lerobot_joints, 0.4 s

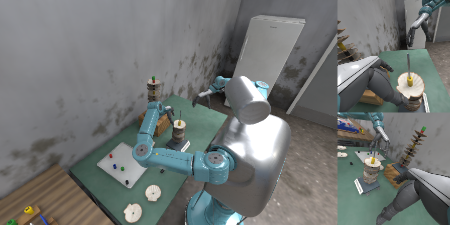R joints 105 81 -87 122 106 -57 11, 431 -254 266, -17 25 -95, 83 55 0, 96, tips 15 -13 123, 24 106 124, 7 106 125. L joints 88 29 -70 92 99 -62 16, 499 -4 257, -37 -30 -88, -62 78 -1, 56, tips 15 1 125, 15 -96 126, 7 -44 73. Torso joints 248. Base. Camera 5 625 930, 51 -60 -61, -74 -67 4
{"right_j1.pos": 105.2, "right_j2.pos": 81.0, "right_j3.pos": -86.9, "right_j4.pos": 122.1, "right_j5.pos": 106.0, "right_j6.pos": -57.3, "right_j7.pos": 11.0, "right_grip.pos": 100, "right_thumb_x.pos": 15.0, "right_thumb_y.pos": -12.6, "right_thumb_z.pos": 122.8, "right_index_x.pos": 23.6, "right_index_y.pos": 106.0, "right_index_z.pos": 124.1, "right_middle_x.pos": 6.5, "right_middle_y.pos": 106.3, "right_middle_z.pos": 125.3, "left_j1.pos": 87.8, "left_j2.pos": 29.4, "left_j3.pos": -69.6, "left_j4.pos": 92.4, "left_j5.pos": 98.5, "left_j6.pos": -62.5, "left_j7.pos": 15.7, "left_grip.pos": 59, "left_thumb_x.pos": 14.8, "left_thumb_y.pos": 1.3, "left_thumb_z.pos": 124.8, "left_index_x.pos": 14.8, "left_index_y.pos": -96.3, "left_index_z.pos": 125.5, "left_middle_x.pos": 6.6, "left_middle_y.pos": -43.5, "left_middle_z.pos": 73.5, "t1.pos": 248.1, "forward.pos": 0.0, "left.pos": 0.0, "turn_left.pos": 0.0}

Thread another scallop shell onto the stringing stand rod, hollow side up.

{"right_j1.pos": 105.0, "right_j2.pos": 81.0, "right_j3.pos": -87.1, "right_j4.pos": 122.0, "right_j5.pos": 105.9, "right_j6.pos": -57.0, "right_j7.pos": 10.8, "right_grip.pos": 100, "right_thumb_x.pos": 15.4, "right_thumb_y.pos": -12.3, "right_thumb_z.pos": 123.2, "right_index_x.pos": 23.6, "right_index_y.pos": 106.2, "right_index_z.pos": 124.1, "right_middle_x.pos": 6.5, "right_middle_y.pos": 106.5, "right_middle_z.pos": 125.3, "left_j1.pos": 89.5, "left_j2.pos": 34.6, "left_j3.pos": -74.8, "left_j4.pos": 97.5, "left_j5.pos": 85.0, "left_j6.pos": -58.5, "left_j7.pos": 33.6, "left_grip.pos": 74, "left_thumb_x.pos": 14.9, "left_thumb_y.pos": 11.7, "left_thumb_z.pos": 123.4, "left_index_x.pos": 14.9, "left_index_y.pos": -105.3, "left_index_z.pos": 123.8, "left_middle_x.pos": 6.6, "left_middle_y.pos": -43.5, "left_middle_z.pos": 73.7, "t1.pos": 249.8, "forward.pos": 0.0, "left.pos": 0.0, "turn_left.pos": 0.0}
